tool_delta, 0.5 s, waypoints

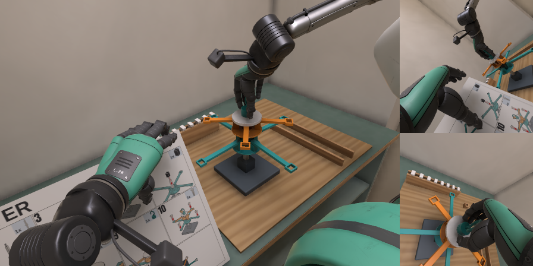R 86 333 569, 1 100 -1, -18 1 98, 37, tips 14 20 125, 22 73 125, 4 73 125, -12 73 122, -28 75 109. L -100 299 334, 1 74 67, -38 62 -68, 96, tips 15 12 123, 21 -106 124, 4 -106 125, -13 -107 122, -28 -104 102. Base. Camera 565, -5 57 82, 100 9 0

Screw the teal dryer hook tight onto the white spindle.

R499497500499501369501t500500500i500500500m500500500r500500500l500500500 L500500500500500500500 B500500500
